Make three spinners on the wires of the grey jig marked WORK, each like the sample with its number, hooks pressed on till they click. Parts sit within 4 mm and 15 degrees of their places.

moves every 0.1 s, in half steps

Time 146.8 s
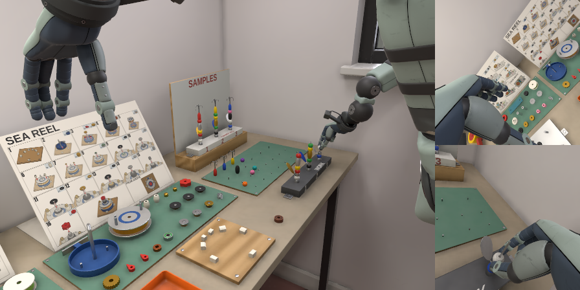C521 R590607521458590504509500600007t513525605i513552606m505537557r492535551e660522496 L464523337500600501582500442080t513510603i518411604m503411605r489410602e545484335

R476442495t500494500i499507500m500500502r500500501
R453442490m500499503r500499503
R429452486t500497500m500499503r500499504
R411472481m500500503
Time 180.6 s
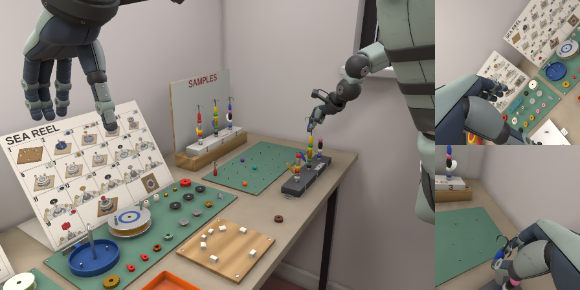C521 R581591521458590504509500600002t513529605i513549606m506537554r492535548e652513493 L464523337500600501582500442080t513510603i518411604m503411605r489410602e545484335

R572494504
R552500503
R528512501e532532504
R508520500
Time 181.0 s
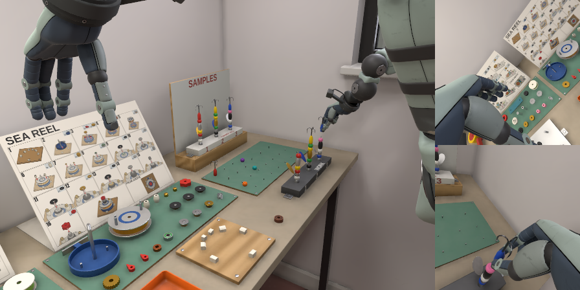C521 R590592521458590504508500600002t513529605i513549606m506537554r492535548e667521493 L464523337500600501582500442080t513510603i518411604m503411605r489410602e545484335

R502514500
hold
R502498498
hold
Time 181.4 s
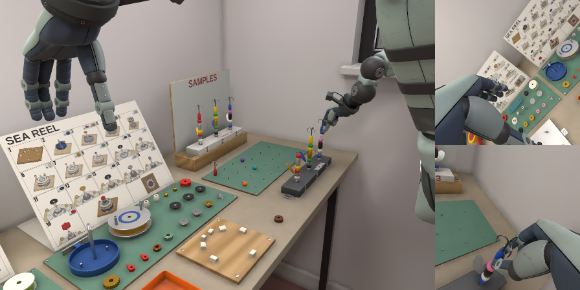C521 R590594522458591504509500600002t513529605i513549606m506537554r492535548e667522493 L464523337500600501582500442080t513510603i518411604m503411605r489410602e545483335

hold
hold
R498500498
hold
R500498498
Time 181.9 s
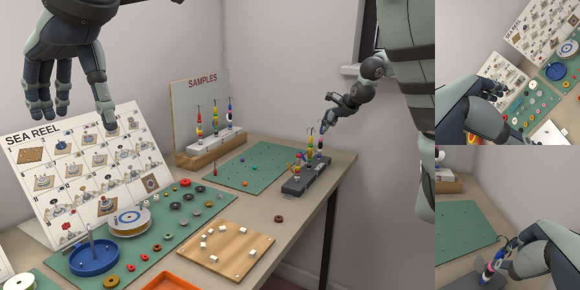C521 R590594521458591504509500600002t513529605i513549606m506537554r492535548e666521493 L464523337500600501582500442080t513510603i518411604m503411605r489410602e545483335

hold
hold
hold
R502504500498500502500
R502508500
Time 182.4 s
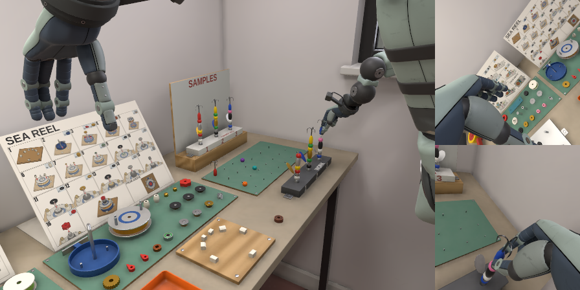C521 R590594521457590503509501600002t513529605i513549606m506537554r492535548e667522494 L464523337500600501582500442080t513510603i518411604m503411605r489410602e545483335

R504508500
R504506500
R502508498
R500508498
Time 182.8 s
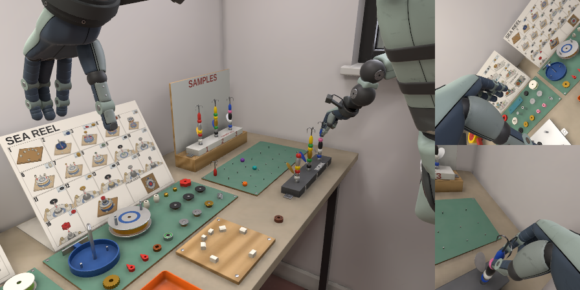C521 R590597521457590503509501600002t513529605i513549606m506537554r492535548e667523494 L464523337500600501582500442080t513510603i518411604m503411605r489410602e545483335

R500508500
R502506500
hold
hold
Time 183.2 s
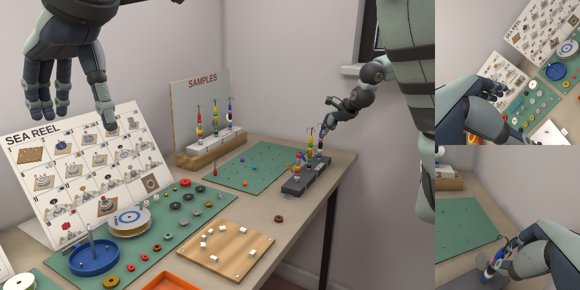C521 R590597522457590503509501600002t513529605i513549606m506537554r492535548e667523494 L464523337500600501582500442080t513510603i518411604m503411605r489410602e545483335

hold
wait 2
R504502498
hold
R502500498
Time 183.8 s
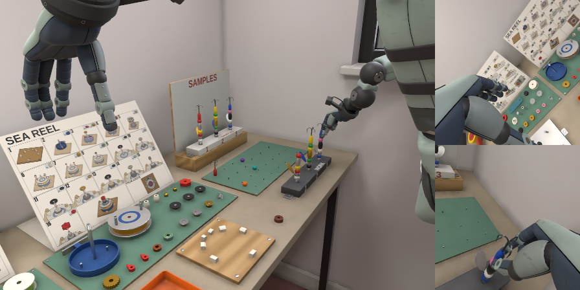C521 R590598521457590503509501600002t513529605i513549606m506537554r492535548e667524494 L464523337500600501582500442080t513510603i518411604m503411605r489410602e545483335

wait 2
Rt500504499i501496499
Rt500501500i500499500
Rt500499500i500501500
Rt500499500
Rt500499500i500501500
Rt500499500i500501500
Rt500495499i499505499
